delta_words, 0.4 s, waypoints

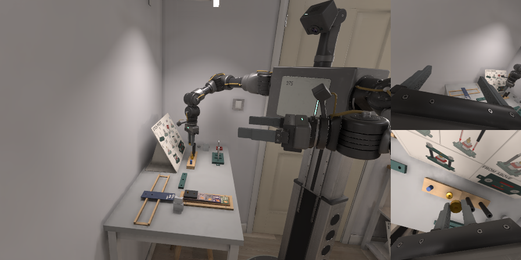R -6 466 1244, 0 100 0, -49 0 87, 25. L 132 122 458, -90 7 42, 42 -1 91, 110. Base. Camera 593, 1 29 96, 100 -5 0

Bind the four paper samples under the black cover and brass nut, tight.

R left 1 near 86 ccw 27 close 11 L right 0
